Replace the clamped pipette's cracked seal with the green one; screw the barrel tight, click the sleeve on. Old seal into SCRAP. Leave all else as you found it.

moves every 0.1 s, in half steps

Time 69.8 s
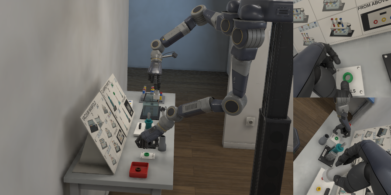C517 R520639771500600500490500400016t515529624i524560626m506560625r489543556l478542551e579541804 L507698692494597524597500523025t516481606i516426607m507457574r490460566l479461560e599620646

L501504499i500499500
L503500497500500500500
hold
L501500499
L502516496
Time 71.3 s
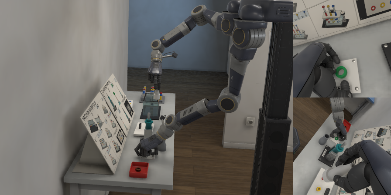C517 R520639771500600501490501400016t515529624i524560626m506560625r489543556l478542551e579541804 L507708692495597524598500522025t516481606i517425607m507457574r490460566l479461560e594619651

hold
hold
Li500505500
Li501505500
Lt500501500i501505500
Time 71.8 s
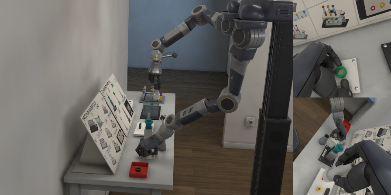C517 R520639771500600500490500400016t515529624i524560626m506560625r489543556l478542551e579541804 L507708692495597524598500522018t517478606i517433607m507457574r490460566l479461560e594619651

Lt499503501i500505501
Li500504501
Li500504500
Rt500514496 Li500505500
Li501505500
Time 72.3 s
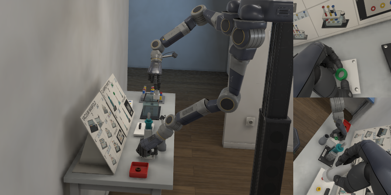C517 R520639771500600500490500400016t515529624i524560626m506561625r489543556l478542551e579541804 L507708692495597524598500522016t517480606i518440608m507457574r490460566l479461560e594619651

Li501505500
Li500502500
Lt500499500i500501499
Lt500497500i500502498m500500497r500500497l501500497
hold
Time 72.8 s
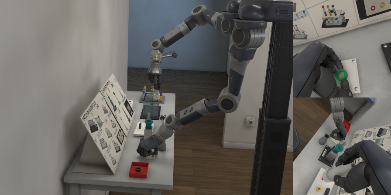C517 R520639771500600500490500400016t515529624i524560626m506561625r489543556l478542551e579541804 L507708692495597524598500522014t517478605i518442607m507457572r490460564l479461558e594619651

L503500495t500497500i501503499m500500497r500500497
L500492494i501504499m500500497r500500497l501500497
L500484494t499498500m500500497r500500497
L503478497500500500500t499499500i500503499m500500497
L504476499m500499498r500499498l500499499
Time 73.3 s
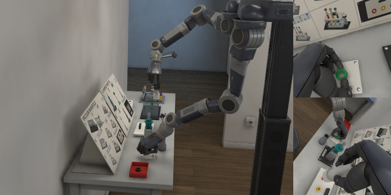C517 R520639771500600500490500400016t515529624i524560626m506561625r489543556l478542551e579541804 L507705691495597524597500522012t517477606i519442608m507457568r490460560l480461554e596619649

L501474499
L501462499500502500500r499499500
L501442499500506500500m500500501
L500420500500508500500
L501406504500510500500
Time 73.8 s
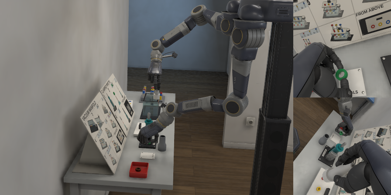C517 R520639771500600500490500400016t515529624i524560626m506561625r489543556l478542551e579541804 L507689692496597524598500518013t517477606i518442608m507456568r490459560l479460554e600621643

L503402516500510500500
L504404531500510500500
L503412545500510500500t500499499m500500499r500499499l500499500
L504420561501510499500t501497499i501505498m500500498l500499499e488492543
L503430572501510499500r500499498
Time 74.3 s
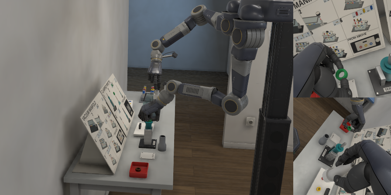C517 R520639771500600500490500400016t515529624i524560626m506561625r489543556l478542551e579541804 L508664704498597525600500508012t517476606i518442608m507456566r490458559l478459554e600620646

L504438580500510500500t500499500i501503499r500500499
L504454582500508500500m500500501r500500501l500500501
L505478584500508500500
L505498571500508500500
L504508550
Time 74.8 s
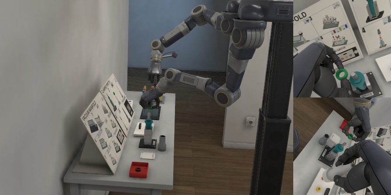C517 R520639771500600500490500400016t515529624i524560626m506561625r489543556l478542551e579541804 L509657726501597524600499500012t517476606i519442608m507456567r490458560l478459554e594616660

L503518527501504501500
L502526511501504501500
L501522501
hold
hold
hold
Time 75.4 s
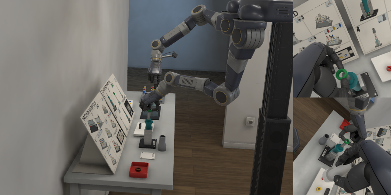C517 R520639771500600501490501400016t515529624i524560626m506561625r489543556l478542551e579541804 L509662729500597524600500499012t517476607i519442608m507456567r490458560l478459554e593615662

L499504499
L494510500
L494512500
L497512497
L500514497
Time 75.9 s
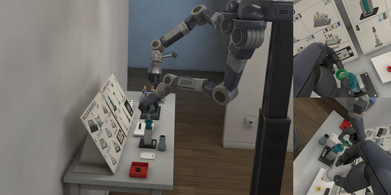C517 R520639771500600500490500400016t515529624i524560626m506561625r489543556l478542551e579541804 L507665730501597524600500499012t517476606i519442608m507456567r490458560l478459554e592614663

L503514497
L502516496
L502518496
L501518499
L501522499
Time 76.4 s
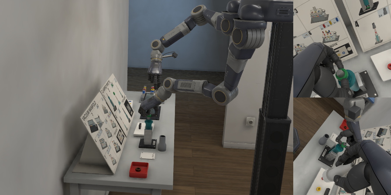C517 R520639771500600500490500400016t515529624i524560626m506561625r489543556l478542551e579541804 L507670729501597524600500499013t517477607i519442608m507456567r490458560l478459554e592614663

L501520499
L500518497
L501510499
hold
Ri498492497
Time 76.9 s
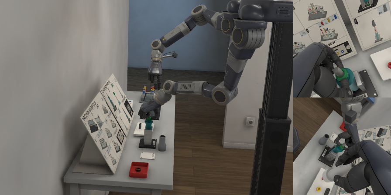C517 R520639771500600501490501400016t515529624i524560626m506561625r489543556l478542551e579541804 L507673730500597524600500499013t517477606i519442608m507456567r490458560l478459554e591614663

hold
Li500503499
L500502497t500499500i500501500
L500500497t500501500i500499500
L500498497t500502500i500498500
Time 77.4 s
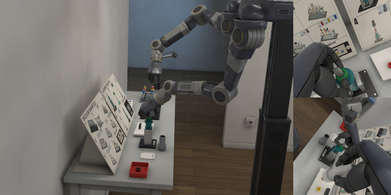C517 R520639771500600500490500400016t515529624i523560625m506561625r489543556l478542551e579541804 L507673729500597524600500499014t517478606i519441608m507456567r490458560l478459554e591614663

L500494497t500504500i500497500
L501478499t499505500i500496500
L503462497t498509503i499486500m500500503r500500502l500501502
L504448496t498505502i498488500m500501505l501502503
L505442493t499500500i498491499m500500505e508498506
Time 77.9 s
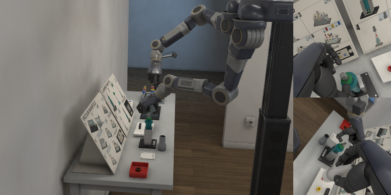C517 R520639771500600500490500400016t515529624i523560625m506561625r489543556l478542551e579541804 L507664729500597524600500499029t515486609i517428608m507457571r490459562l478461557e592615662

L505456485503496500500t501495498m499500504r500500502l501501503
L507476475504492502500t501494498r500500502
L512494454508484503500r500500502
L516504434515476505500m500500501r500500502l500500501
L520508423518472505500
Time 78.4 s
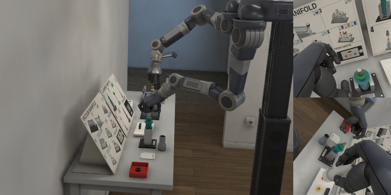C517 R520639771500600500490500400016t515529624i523560625m506561625r489543556l478542551e579541804 L510660718493594532599502514024t516480606i517426608m506456574r490459565l479461559e598618654

R502498493499498501500 L521510419518470505500r500501501
R498498483499492501500e493516498 L521512416518470505500r500501501
R493498468500484500500e483522493 L521512419518470505500
R490498450501476499500 L520510420517470507500
R485500433500468500500 L520510420517470507500
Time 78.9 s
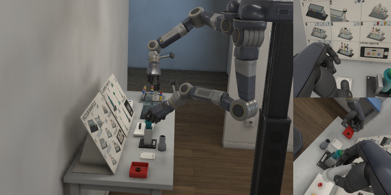C517 R518639762500600500505500400016t515529624i523560625m506561625r489543556l478542551e575544802 L515663696476587543591503542023t516480606i517426608m506456574r490460566l479461559e606622630

R484498426500464500500 L520512420518470505500
R484498426501464501500 L518512425517472504500
R483498427501464501500 L517508441514478504500
R484498428500464500500 L513504461508486503500
R486500427500464500500 L507502481504492502500
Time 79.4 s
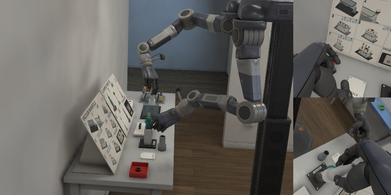C517 R513639742500600500539500408016t515529624i523560625m506561625r489543556l478542551e559546791 L518665680464580548580500560023t516480606i517426608m506456574r490460566l479461559e608619612

R484500428500464500500
R486502440500468500500
R491506451500474500500
R496514469499478501500
R499518484499484501500
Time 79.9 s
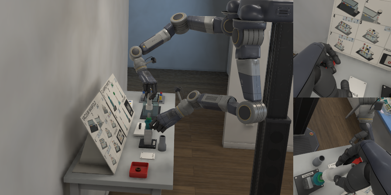C517 R509642729500600500562500422016t515529624i523560625m506561625r489543556l478542551e548551777 L518665680464580548580500561023t516480606i517426608m506456574r490460566l479461559e608619612

R502512496500492500500 L503500500
hold
hold
hold
R503502500500492500500
R503506500500484500500
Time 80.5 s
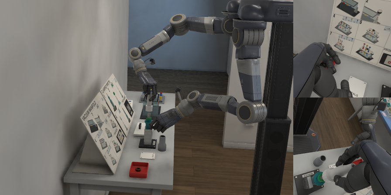C517 R509643729500600500566500425016t515529624i523560625m506561625r489543556l478542551e547553775 L518665680464580548580500560023t516480606i517426608m506456574r490460566l479461559e608619612

R501514499500476500500
R501518499501470501500
R503520500501466501500
R503518500500468500500
R504516499500476500500
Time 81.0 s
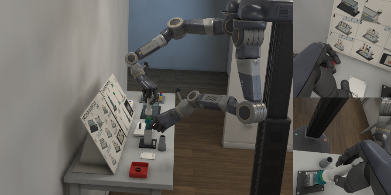C517 R509648729500600500584500446016t515529624i523560625m506561625r489543556l478542551e543557767 L518665680464580548580500560023t516480606i517426608m506456574r490460566l479461559e608619612

R503512500501484501500
R504514502
R503518500500498500500
R501520499
R501520499
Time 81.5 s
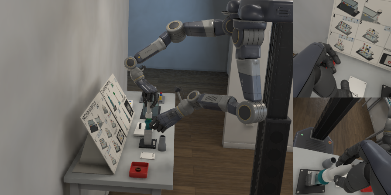C517 R509653729500600500588500452016t515529624i523560625m506561625r489543556l478542551e542561763 L518665680464580548580500560023t516480606i517426608m506456574r490460566l479461559e608619612

R501520499
R501518499
R501510499
hold
hold
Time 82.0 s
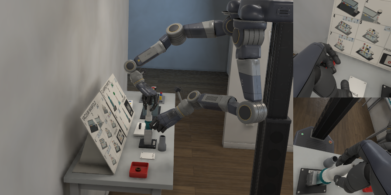C517 R509657729500600500588500452016t515529624i523560625m506561625r489543556l478542551e542564761 L518665680464580548580500560023t516480606i517426608m506456574r490460566l479461559e608619612

hold
R500502500500530500500t501516495i499491497m500492496
R500502500501564501500t502520494i498489497m500491496
R501502501501588501500i498489496
R501502501499602501500m500490496e549484590
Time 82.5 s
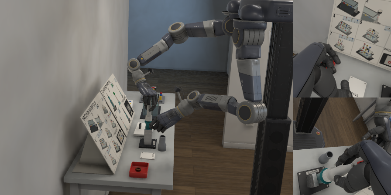C517 R509657729500600501561501421015t514530624i524560626m506561625r489543556l478542551e547562772 L518665680464580548580500560023t516480606i517426608m506456574r490460566l479461559e609619612

R501502501499610501500
R500502500499612501500
R500502500499610501500
R501502501500610500500
R501502499500610500500
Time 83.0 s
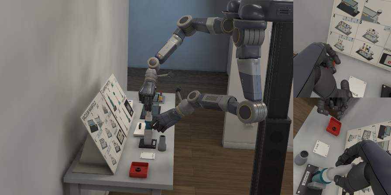C517 R509657729500600500463500407015t514530624i524559625m506561625r489543556l478542551e559553790 L518665680464580548580500560023t516480606i517426608m506456574r490460566l479461559e609619612

R501500499499606501500t503521493
R501500499499588501500e460450455 Le500502500
R501500501500570500500e476484470
R501500501501562501500
R503500500501564501500e492524491
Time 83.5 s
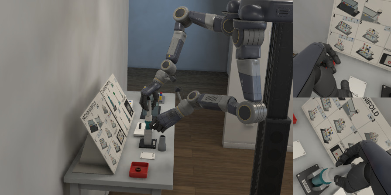C517 R509657729499600499408499461015t514529624i524559625m506560625r489543556l478542551e552543782 L518665680464580548580500560023t516480606i517426608m506456574r490460566l479461559e608619612

R500500500500584500500e509564510 Le496498498
R501502499500602500500e525612518
R504500502501608499500e521628497
R503502500501608499500
R503502500500608500500e483578440
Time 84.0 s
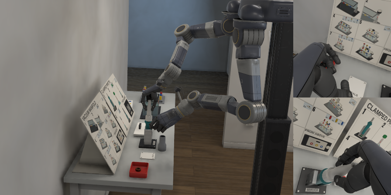C517 R509657729500600500413500550015t514529624i524559625m507560625r489543556l478542551e555569781 L518665680464580548580500560023t516480606i517426608m506456574r490460566l479461559e608619611

R504500499500610500500
R504502499500610500500e479550425
R504502499500610500500t504521493e476534425
R503500497500610500500
R503500497500608500500e489530434
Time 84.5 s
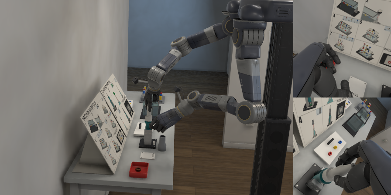C517 R509657729500600500500500600015t515530624i524560625m507561625r489543556l478542551e550582762 L518665680464580548580500560023t516480606i517426608m506456574r490460566l479461559e608619611

R503500497500608500500
R503500497500600500500
R503500497500570500500
R501500499500542500500
R501500499499530501500
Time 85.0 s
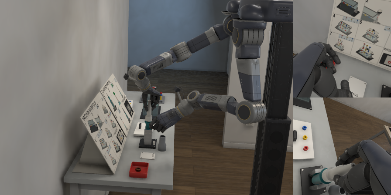C517 R509657729500600501570499572015t515530624i524560625m507560625r489543556l478542551e549586752 L518665680464580548580500560023t516480606i517426608m506456574r490460566l479461559e608619611

R500500497499528501500e511524482
R501500499499522501500e517534477
R501500499501510501500
R501500499501502501500
hold
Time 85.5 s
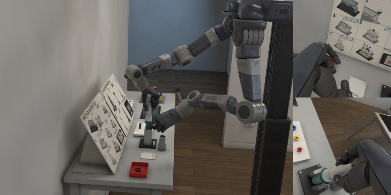C517 R509657729500600500580500559015t516530624i524560625m507561625r489543556l478542551e551590749 L518665680464580548580500560023t516480606i517426608m506456574r490460566l479461559e608619611

hold
R501500499500496500500t501510497i499494498m500495498
R501500499500488500500t500501500i500500501m500499500
R501500499500466500500t500498500i500502500m500502500
R501498499499442501500t499497500i500502500m500503500
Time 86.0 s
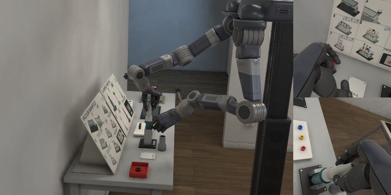C517 R509657729500600500568500573019t516528624i524563626m507562625r489543556l478542551e552591749 L518665680464580548580500560023t516480606i517426608m506456574r490460566l479461559e608619611

R500498500499418501500t499496500i500503499m500504500
R500496503501400501500t499495500i499506499m500507500r500499502l500499501e513500547
R501498501501392501500t500498500i499506499m500507500r501496504l500500503
R503498500500392500500t500499500i500504500m500504500r500499505l500499503e516484566
R503498500500394500500r500499503l501498506
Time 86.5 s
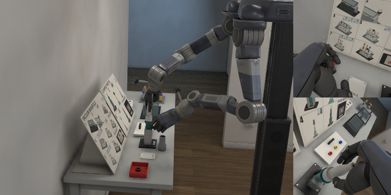C517 R509657729500600500478500598030t515524624i524570625m507570625r490541560l478541554e556590764 L518665680464580548580500560023t516480606i517426608m506456574r490460566l479461559e608619611

R503500500500394500500r500501505e518464577
R503500500500392500500l500500503
R503498500500392500500l500500502e524442581
R503498500500394500500r500500502e521428575
R501498501500394500500e520418568
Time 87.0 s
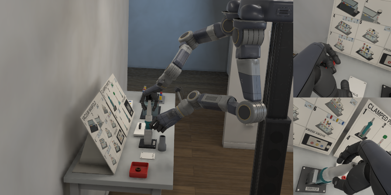C517 R509657729501600500405500530030t515524624i524569625m507570625r490541565l478539559e562576785 L518665680464580548580500560023t516480606i517426608m506456574r490460566l479461559e608619611

R500498500499392501500r500499501l501500501e516412553
R500498500499394501500r500499501
R500498500500396500500
R497498500499398501500
R493494498497404500500
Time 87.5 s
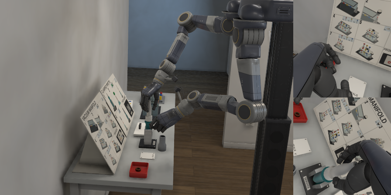C517 R510657729500600501424500435030t515524624i524569625m507570625r490540566l479539560e559550791 L518665680464580548580500560023t516480606i517426608m506456574r490460566l479461559e608619611

R492492497499408501500e446444443
R492492494499406501500e469490463 Le500502500
R500498497499400499500e479530476
R501498499499394499500e484556479 Le500506500
R500496500500392500500e482572471
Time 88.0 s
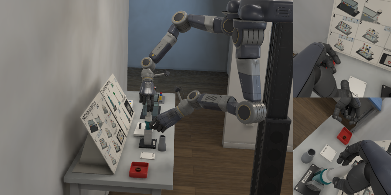C517 R510657729500600500511500401030t515524624i524569625m507570625r490540566l479539560e551549781 L518665680464580548580500560023t516480606i517426608m506456574r490460566l479461559e608619611

R499498499501392501500e480576456
R497498497501394501500e468564432
R499500496501402499500
R499498493501414499500e468528416
R499496493500440500500
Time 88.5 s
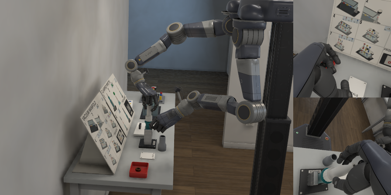C517 R509657729500600500585500447030t515524624i524569625m507570625r490540566l479539560e543563764 L518665680464580548580500560023t516480606i517426608m506456574r490460566l479461559e608619611

hold
R503498497500496500500
hold
hold
R500500497e503518500
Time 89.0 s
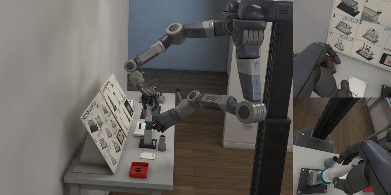C517 R509657729500600500588500452030t515524624i524569625m507570625r490540566l479539560e542563761 L518665680464580548580500560023t516480606i517426608m506456574r490460566l479461559e608619611

Re514530509
Re515534511
Re515534508
Re515536505
Re515536502
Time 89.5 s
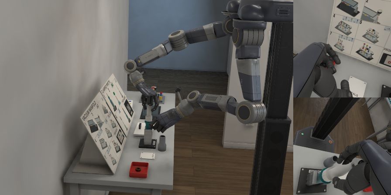C517 R509657729500600500588500452030t515524624i524569625m507570625r490540566l479539560e546572764 L518665680464580548580500560023t516480606i517426608m506456574r490460566l479461559e608619611

Re516536497
Re516536494
Re515536492
Re515534489
Re514532485
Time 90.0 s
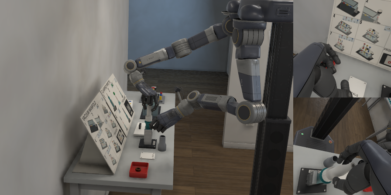C517 R509657729500600500588500452030t515524624i524569625m507570625r490540566l479539560e551582763 L518665680464580548580500560023t516480606i517426608m506456574r490460566l479461559e608619611

R503498497500498500500e512532481
Re511530479
Re513526478
Re511526474
R503500500e510524475
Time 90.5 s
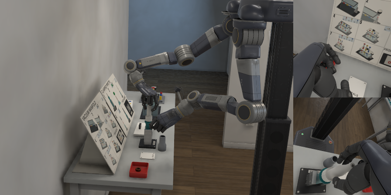C517 R509657729500600500588500453030t515524624i524569625m507570625r490540566l479539560e554591758 L518665680464580548580500560023t516480606i517426608m506456574r490460566l479461559e608619611

Re510520475
Re507520472
Re506516471
Re507514469
Re506514468
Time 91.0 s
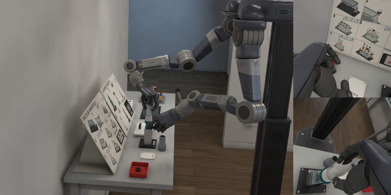C517 R509657729500600500588500453030t515524624i524569625m507570625r490540566l479539560e557597751 L518665680464580548580500560023t516480606i517426608m506456574r490460566l479461559e608619611

Re504512469
Re502508469
Re503506468
Re502504466
Re500502467
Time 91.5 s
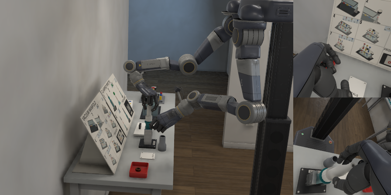C517 R509657729500600500588500453030t515524624i524569625m507570625r490540566l479539560e558600742 L518665680464580548580500560023t516480606i517426608m506456574r490460566l479461559e608619611

Re499500472
hold
hold
hold
Rt500504500i500495500m500495500
hold
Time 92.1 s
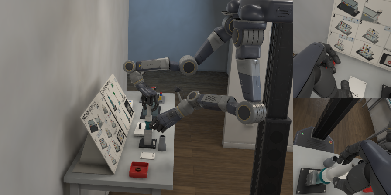C517 R509657729500600500588500453029t515525624i524569625m507569625r490540566l479539560e558600738 L518665680464580548580500560023t516480606i517426608m506456574r490460566l479461559e608619611

Ri500495500m500495500
Rt499503500i500495500m500495500
Rt499503500i500495500m500495500
Rt500499500i500495500m500495500
Rt500503499i499498499m500499499
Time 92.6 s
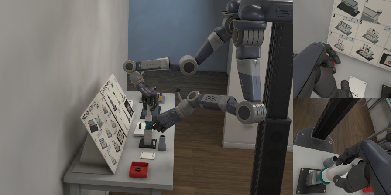C517 R509657729500600500588500453019t515527624i524561626m507562626r490540566l479539560e558600738 L518665680464580548580500560023t516480606i517426608m506456574r490460566l479461559e608619611

Rt501512497i498495498m499496498r500500498l500500498
Rt502520494i498492497m499493496r500500497
Rt502521494i498490497m499491496l501500497
Ri499489497m500490496r500500497
Ri498489496r500500497l501501498e499496517
Rl500500498e498494531
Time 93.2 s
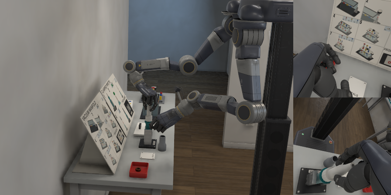C517 R509657729500600500588500453016t515530624i524561626m506561625r490540562l479540556e558600740 L518665680464580548580500560023t516480606i517426608m506456574r490460566l479461559e608619611

Rt502520493r500500497l500500498e497492532
Re496490531
Rr500501497l500501498e496488531
Re494486529
Re494484529
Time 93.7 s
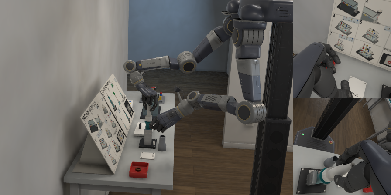C517 R509657729500600500588500453016t515530624i524561625m506561625r490541558l479541553e557598749 L518665680464580548580500560023t516480606i517426608m506456574r490460566l479461559e608619611

Rr499501498l500501498e494482529
Re493480528
Re491478526
Rr500502499e489476523
Re487474522
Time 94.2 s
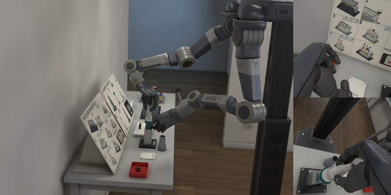C517 R509657729500600500588500453016t515530624i524561625m506561625r490542556l478542551e555592756 L518665680464580548580500560023t516480606i517426608m506456574r490460566l479461559e608619611

Re489474521
Re489474518
Re486470518
Re486468515
Re487466512
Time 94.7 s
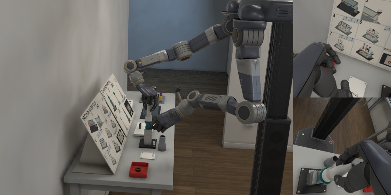C517 R509657729500600500588500453016t515530624i524561625m506561625r490543556l478542551e552585762 L518665680464580548580500560023t516480606i517426608m506456574r490460566l479461559e608619611

Re484464509
Re484466506
Re484466503
Re486468499
Re486466496
